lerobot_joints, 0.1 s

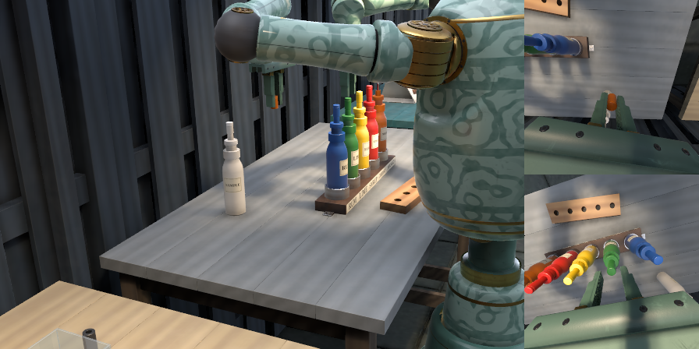R joints 109 16 -98 96 -108 103 -152, 428 -26 288, 0 0 -100, -32 95 0, 32. L joints 107 50 -92 110 139 -115 106, 432 230 307, 1 -1 -100, -14 99 -1, 16. Torso joints 418. Base. Camera -563 1154 593, 71 -62 -32, -67 -74 -5
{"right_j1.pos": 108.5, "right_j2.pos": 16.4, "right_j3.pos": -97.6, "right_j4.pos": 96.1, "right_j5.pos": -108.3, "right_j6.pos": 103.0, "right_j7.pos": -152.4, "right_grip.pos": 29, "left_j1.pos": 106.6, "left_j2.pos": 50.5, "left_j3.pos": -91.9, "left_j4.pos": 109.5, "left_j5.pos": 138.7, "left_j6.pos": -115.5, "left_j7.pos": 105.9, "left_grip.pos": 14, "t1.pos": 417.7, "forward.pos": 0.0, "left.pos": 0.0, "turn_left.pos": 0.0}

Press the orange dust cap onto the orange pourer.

{"right_j1.pos": 111.0, "right_j2.pos": 16.1, "right_j3.pos": -96.9, "right_j4.pos": 94.7, "right_j5.pos": -106.6, "right_j6.pos": 105.1, "right_j7.pos": -154.4, "right_grip.pos": 29, "left_j1.pos": 108.1, "left_j2.pos": 50.2, "left_j3.pos": -92.0, "left_j4.pos": 109.0, "left_j5.pos": 140.6, "left_j6.pos": -116.6, "left_j7.pos": 105.9, "left_grip.pos": 0, "t1.pos": 417.7, "forward.pos": 0.0, "left.pos": 0.1, "turn_left.pos": 0.0}
